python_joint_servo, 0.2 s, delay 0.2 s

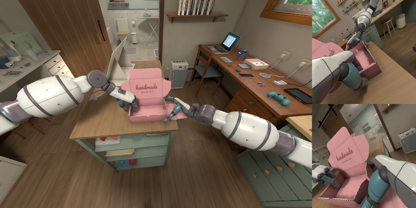R joints 56 61 -53 119 52 -15 81, 643 -95 29, 3 91 -41, 100 -4 0, 119, tips 21 -27 144, 30 142 145, 6 144 146. L joints 94 51 -74 105 102 -62 -47, 651 105 34, 1 -5 -100, 4 100 -5, 0, tips 22 -49 152, 24 -77 154, 9 -56 76. Torso joints 430. Base. Head -6 46. Camera 216 -9 525, 69 -7 -72, -10 -99 0
right.servo_j([0.986, 1.065, -0.928, 2.074, 0.907, -0.256, 1.410])
right.gripper.move(0.119)
right.move_thumb(0.021, -0.027, 0.144)
right.move_index(0.030, 0.142, 0.145)
right.move_middle(0.006, 0.144, 0.146)
left.servo_j([1.645, 0.882, -1.292, 1.836, 1.789, -1.074, -0.812])
left.gripper.move(0.000)
left.move_thumb(0.022, -0.049, 0.152)
left.move_index(0.024, -0.077, 0.154)
left.move_middle(0.009, -0.056, 0.076)
torso.move(0.430)
base.move(0.000, 0.000, 0.000)
head.move(-0.105, 0.803)

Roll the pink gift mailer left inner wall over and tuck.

right.servo_j([0.989, 1.066, -0.930, 2.074, 0.909, -0.256, 1.408])
right.move_thumb(0.021, -0.037, 0.137)
right.move_index(0.030, 0.153, 0.138)
right.move_middle(0.006, 0.153, 0.139)
left.servo_j([1.652, 0.872, -1.294, 1.837, 1.786, -1.090, -0.778])
left.gripper.move(0.054)
left.move_thumb(0.022, 0.000, 0.154)
left.move_index(0.022, -0.116, 0.155)
left.move_middle(0.009, -0.055, 0.088)
head.move(-0.107, 0.803)
